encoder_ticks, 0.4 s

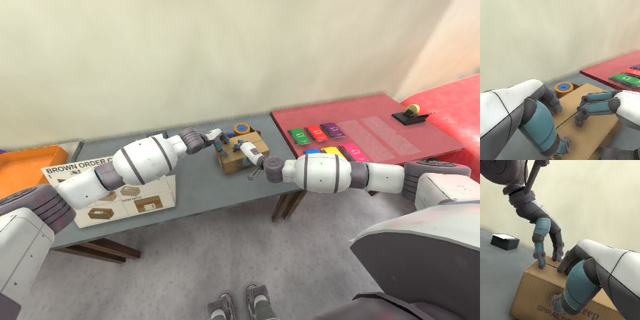R joints 48 56 -77 111 -28 -37 107, 645 -147 111, 47 32 -82, 85 9 52, 56, tips 21 21 153, 30 95 154, 6 101 154. L joints 67 31 -81 94 38 -39 67, 701 -91 135, -4 -44 -90, -96 26 -9, 64, tips 23 -18 153, 30 -98 154, 6 -106 154. Torso joints 556. Base. Head -14 52. Camera 116 -18 770, 60 -15 -78, -25 -97 0
2598,2682,1169,3313,1729,1630,3264,56,21,21,153,30,95,154,6,101,154,2810,2402,1123,3121,2483,1602,2814,64,23,-18,153,30,-98,154,6,-106,154,556,0,0,2048,1884,2636

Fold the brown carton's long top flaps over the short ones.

2626,2713,1166,3371,1797,1608,3222,52,21,21,153,30,95,154,6,98,155,2844,2413,1120,3154,2513,1572,2821,67,22,-14,153,30,-101,154,5,-102,154,556,0,0,2048,1883,2636
